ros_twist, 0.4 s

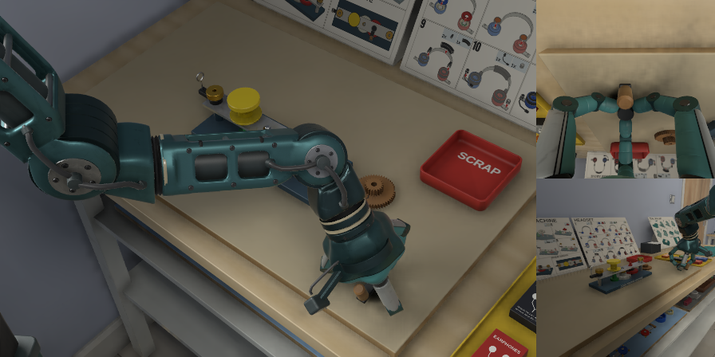R 196 -436 20, 27 -20 -94, 88 45 16, 22, tips 0 -19 136, 17 10 137, -17 10 136. Base. Camera -441 -454 894, 67 16 -72, 13 -99 -9

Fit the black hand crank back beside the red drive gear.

twist: {linear: {x: 0.000, y: 0.000, z: 0.000}, angular: {x: 0.00, y: 0.00, z: 0.00}}
gripper: {position: 0.002}
thumb: {thumb_x: 0.000, thumb_y: 0.035, thumb_z: -0.019}
index: {index_x: -0.048, index_y: -0.027, index_z: -0.030}
middle: {middle_x: 0.046, middle_y: -0.027, middle_z: -0.030}
cmd_vel: {linear: {x: 0.000, y: 0.000}, angular: {z: 0.000}}
